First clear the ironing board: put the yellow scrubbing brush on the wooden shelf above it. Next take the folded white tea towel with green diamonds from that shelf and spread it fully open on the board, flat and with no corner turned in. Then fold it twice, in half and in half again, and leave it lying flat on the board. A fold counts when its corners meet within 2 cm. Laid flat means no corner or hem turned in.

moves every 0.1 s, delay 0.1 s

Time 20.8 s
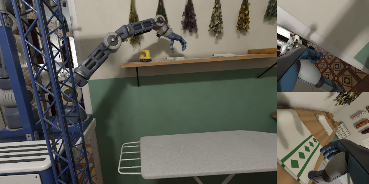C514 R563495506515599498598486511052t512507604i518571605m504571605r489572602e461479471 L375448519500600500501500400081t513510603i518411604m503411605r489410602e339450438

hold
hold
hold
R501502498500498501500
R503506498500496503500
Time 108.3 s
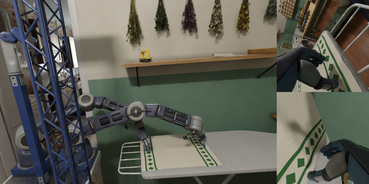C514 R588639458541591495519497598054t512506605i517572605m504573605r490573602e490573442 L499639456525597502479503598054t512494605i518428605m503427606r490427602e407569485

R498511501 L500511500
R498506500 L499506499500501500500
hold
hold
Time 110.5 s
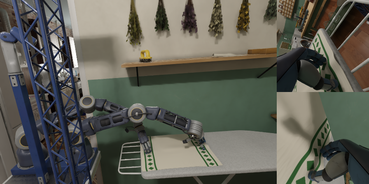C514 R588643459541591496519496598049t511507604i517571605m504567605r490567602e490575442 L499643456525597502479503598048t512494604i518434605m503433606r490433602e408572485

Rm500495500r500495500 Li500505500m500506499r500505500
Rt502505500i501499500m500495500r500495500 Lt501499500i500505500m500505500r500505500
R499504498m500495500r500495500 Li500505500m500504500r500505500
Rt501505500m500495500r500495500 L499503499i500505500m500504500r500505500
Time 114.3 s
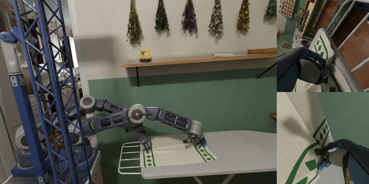C514 R588643459541591497518495598000t515564592i518565605m505528600r489547602e491576442 L499644456525597501479504598000t514468602i518457603m503463605r489462602e408573485

R496494494i499481496 L496493497500500500500
R498494496499500500500t502509493 L498494498i498517491
Rt503510492r500499500 Lt503471483
Rt504510492
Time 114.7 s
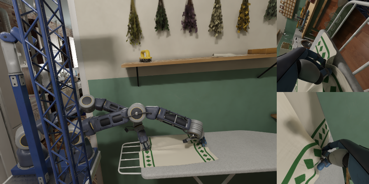C514 R588642458540591495519497598000t513563593i518562605m505528600r489547602e490574441 L498642455525597501479504598000t514468602i518456603m503463605r489462602e408571485

Rt505511491i499483495r500498500
R499498499
R498494497 L498494498
R498487495500500499500i498485496 L497487497500500499500
R497480493499500498500m500499499 L497480496500499498500
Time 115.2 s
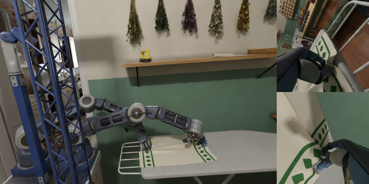C514 R588641457540591495519497598000t513564593i519560604m505528600r489545602e490574441 L498641455525597501479504598000t514468602i517456603m503463604r489462602e407571485

R496475492499501498500 L496476495499499498500
R496476492499501498500t505510492 L496476495499499498500
R497481493499500499500 L497480496
R498488496499500499500 L498487497
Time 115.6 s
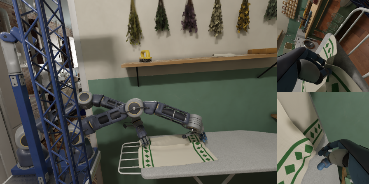C514 R587632454543590494519498598000t513564593i519559604m505528599r489545602e488566441 L497632454528596501478506597000t514468602i517456603m503463604r489462602e404564486

R498494498
Rt504503495i498489498m500504501
Rt502496500i499494499m499507502
Rt501489505i499499500m499508504
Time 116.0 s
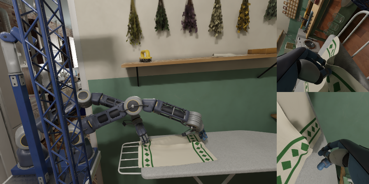C514 R586629453544590493519498598000t513563593i519559604m505529599r489545602e487564441 L497629453528596501478506597000t514468602i517456603m503463604r489462602e404562485

Rt500483509i500504500m499508504
R499499499500500501500t500482509i500505500m500508503r500502500
R499499500t499471511i500506501m499514504r500509501
R498500502499501502500t498463507i500506501m499527503r500519500
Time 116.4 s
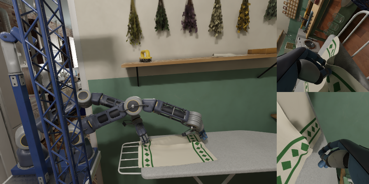C514 R586629454543590493519499598000t514548600i519563604m504538603r489546602e487564441 L497629453528596501478506597000t514468602i517456603m503463604r489462602e404562485

R497500503498501503500t498465504m500527502r501515500
R497501503498501504500t499477500i499503500
R497501503499501504500i499501500r500508500
R497501503499501503500
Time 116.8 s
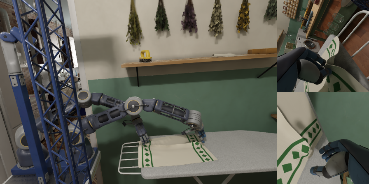C514 R586630455538592490521502598042t512512605i518568605m504566606r490563602e487566443 L497629453528596501478506597000t514468602i517456603m503463604r489462602e404562485

R497501502498501503500
R497500503498501504500t501500500i500499500
R497500503498501504500
R497501502499501503500
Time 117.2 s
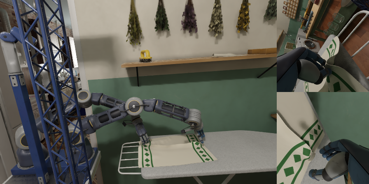C514 R585631456534593487522506597045t512510604i518568605m504567606r489568603e488567445 L497629453528596501478506597000t514468602i517456603m503463604r489462602e404562485

R497500502499500502500
R498503501499500502500
R498508501
R498512501
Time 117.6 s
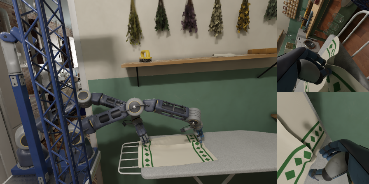C514 R584632457530594485522508597044t513511605i518567605m504567606r489568603e488568446 L497629453528596501478506597000t514468602i517456603m503463604r489462602e404562485

R498514501
R498515501
R498514500
R498510500
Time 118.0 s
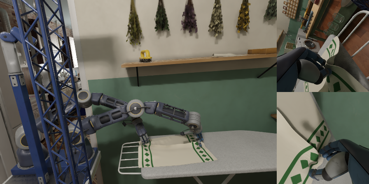C514 R583639458529594485522509597044t513511605i518567605m504567606r489568603e489571446 L497629453528596501478506597000t514468602i517456603m503463604r489462602e404562485

R498504499
hold
hold
hold
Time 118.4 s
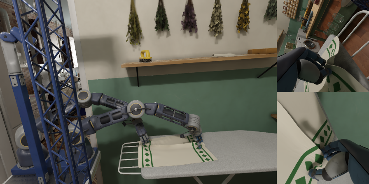C514 R583642458529594485522509597044t513511605i518567605m504567606r489568603e489571447 L497629453528596501478506597000t514468602i517456603m503463604r489462602e404562485

Rt500505500i500495500m500494500r500495500
hold
Rt500505500i500495500m500494500r500495500
Rt500504500i500495500m500494500r500494500
Rt500504500i500495500m500494500r500494500
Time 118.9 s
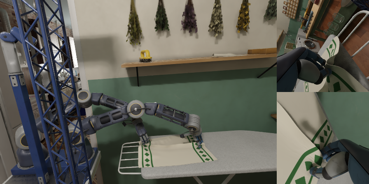C514 R583642458529594485522509597033t513516605i518562605m504561606r489563603e489571447 L497629453528596501478506597000t514468602i517456603m503463604r489462602e404562485

Rt500504500i500495500m500494500r500494500
Rt500504500i500495500m500494499r500494500
Rt500505500i500495500m500494499r500494500
Rt500505500i500495500m500494500r500494499
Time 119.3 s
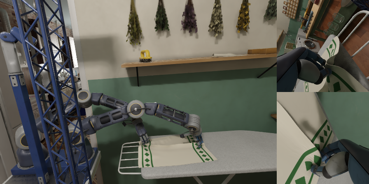C514 R583642458529594485522509597022t513520605i518556605m504554605r489555603e489571447 L497629453528596501478506597000t514468602i517456603m503463604r489462602e404562485

Rt500505500i500495500m500495500r500494499
Rt500505500i500494500m500495500r500494500
Rt499506500i500494500m500494500r500495500
Rt499506500i500494500m500494500r500495500
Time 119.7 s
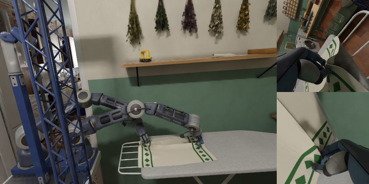C514 R583642458529594485522509597011t513525605i518549606m504548606r489548602e489571447 L497629453528596501478506597000t514468602i517456603m503463604r489462602e404562485

Rt500506500i500494500m500494500r500495500
Rt500507499i500493499m500493499r500495500
Rt500508499i500493498m500494499r500495500
Rt500507499i500494498r500495500
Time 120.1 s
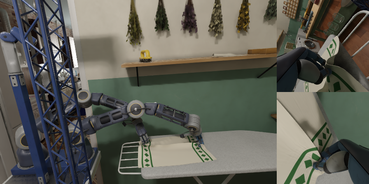C514 R583642458529594485522509597002t513529605i518544606m504542607r489542602e489571447 L497629453528596501478506597000t514468602i517456603m503463604r489462602e404562485

Rt502519493i499489496m500494496
Rt504533484i497481491m501489493
Rt506543474i496475486m502486491
Rt506543474i495475486m502485492
hold
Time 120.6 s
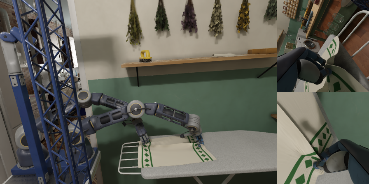C514 R583642458529594485522509597000t512530605i518543606m503541606r489538602e489571447 L497629453528596501478506597000t514468602i517456603m503463604r489462602e404562485

hold
Rm502485491
R499497499 L498498499
R499491497501500498500 L498495499
R498483495501500497500 L498492498
R497475494501500496500 L498489497500500499500
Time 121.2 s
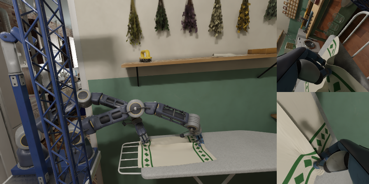C514 R583639458531594486522508597000t512530606i518543606m503541607r489538602e489570446 L497628453528596501478506597000t514468602i517456603m503463604r489462602e403562485

R497470493501499496500 L498486496
R497467490501499495500 L498483495500499499500
R497467489501500496500 L497480494
R497465488502499497500e491484497 L496476493500499499500
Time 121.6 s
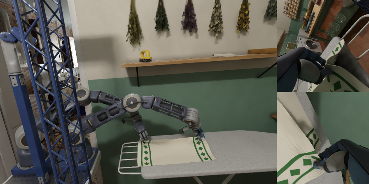C514 R582627455537592487522505597000t512530605i518543606m503541607r489538602e485561444 L496622452529596501477506597000t514468602i517456603m503463604r489462602e402558485

R496463487502499497500e492484496 L496472491499499498500
R496461487502499497500 L495470491
R496463486501499497500 L495470491499500498500
R496470488501499497500 L496476492
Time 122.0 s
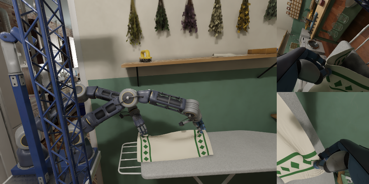C514 R581609449542590490520501598000t512530605i518543606m503541607r489538602e481552441 L495608448532595500476508597000t514468602i517456603m503463604r489462602e398550483

R497478492 L497483494500499499500
R498488496 L498490496
Li499518491
hold
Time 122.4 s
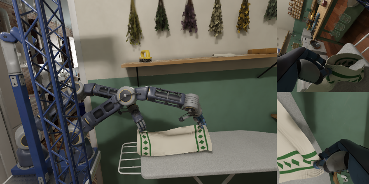C514 R581604447543590491520500598000t512530605i518543606m503541607r489538602e479550440 L494604446532595500475508597000t514468602i517456603m503463604r489462602e397548481

hold
hold
Lt503471483
hold
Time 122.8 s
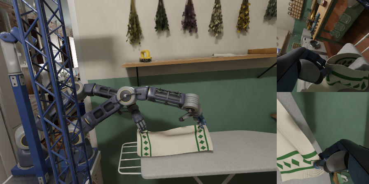C514 R581604447543590491520500598000t512530605i518543606m503541607r489538602e479550440 L494604446532595500475508597000t515467602i517456604m503464604r489462602e397548481

Li499519490
hold
hold
hold
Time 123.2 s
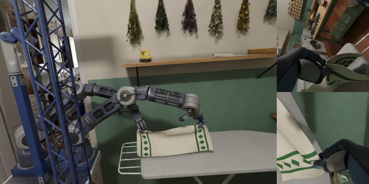C514 R581604447543590491520500598000t512530605i518543606m503541607r489538602e479550440 L495604446532595500475508597000t515467602i517456604m503464604r489462602e397548481

hold
hold
hold
hold
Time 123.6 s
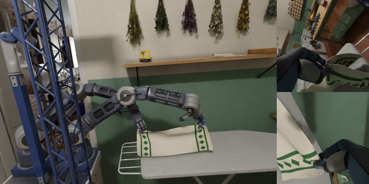C514 R581604447543590491520500598000t512530605i518543606m503541607r489538602e479550440 L494604446532595500475508597000t515467602i517456604m503464604r489462602e397548481

hold
hold
hold
hold
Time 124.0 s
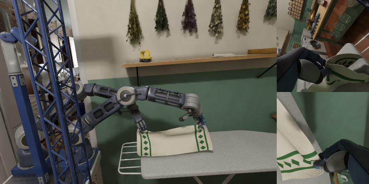C514 R581604447543590491520500598000t512530605i518543606m503541607r489538602e479550440 L495604446532595500475508597000t515467602i517456604m503464604r489462602e397548481

hold
hold
hold
hold
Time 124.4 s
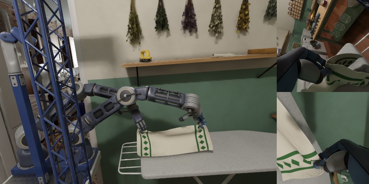C514 R581604447543590491520500598000t512530605i518543606m503541607r489538602e479550440 L495604446532595500475508597000t515467602i517456604m503464604r489462602e397548481

hold
hold
hold
hold
hold
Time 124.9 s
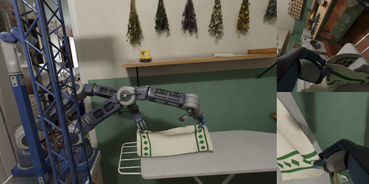C514 R581604447543590491520500598000t512530605i518543606m503541607r489538602e479550440 L495604446532595500475508597000t515467602i517456604m503464604r489462602e397548481

hold
hold
R498505504 L498505504
R497512509499500500500 L496512510499500500500
R497515518498501500500 L497515518498500500500
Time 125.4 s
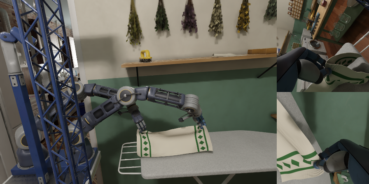C514 R580607449543590490520501598000t512530605i518543606m503541607r489538602e479550441 L494607449532595500475509597000t515467602i517456604m503464604r489462602e396549483

R498514524497501500500 L498514524498500499500
R499513527496501501500 L498513527498499499500
R499513527496502501500 L499513527497499499500
R499514527497502501500 L499514526
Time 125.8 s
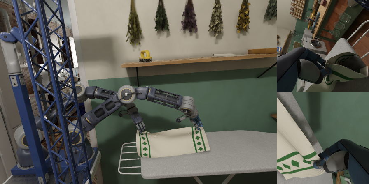C514 R580612459542590486522506597000t512530605i518543606m503541607r489538602e479550447 L493612459533594497475512596000t515467602i517456604m503464604r489462602e395553489

R499515526497501500500 L499516525498500500500
R499517525497500500500 L499517525
R499517525497501501500 L499518525498499500500
R500517524497501501500 L499518524
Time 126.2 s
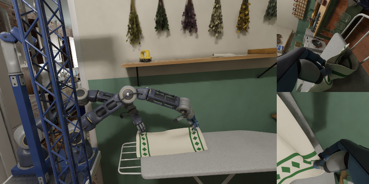C514 R580620470541589481523510597000t512530605i518543606m503541607r489538602e479552455 L493620470533594494474515596000t515467602i517456604m503464604r489462602e395561495

R500518524497501500500 L499518523498500499500
R500519523497501500500 L499519523498500499500
R499519523498501500500 L499520523498499500500
R499518523498501500500 L499519523
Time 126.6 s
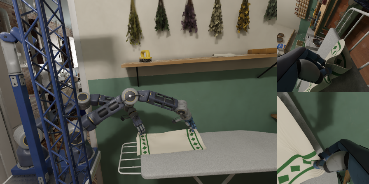C514 R580629481540588476525515596000t512530605i518543606m503541607r489538602e480557463 L493629481534594491474519595000t515467602i517456604m503464604r489462602e395570500

R499519523497501501500 L499519523499499499500
R499518524496501501500 L499518524498499499500
R500516524496501500500 L499517524497500500500
R500513522497501500500 L500514521498500500500
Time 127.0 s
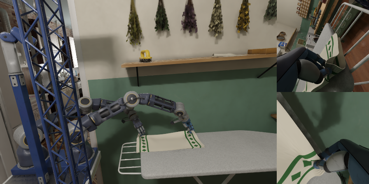C514 R580637492539587471526520594000t512530605i518543606m503541607r489538602e481565470 L493637492535593489473521594000t515467602i517456604m503464604r489462602e396579502

R499510516498501500500 L499510515499500499500
R499504509 L499505508
L499501503
R499499499
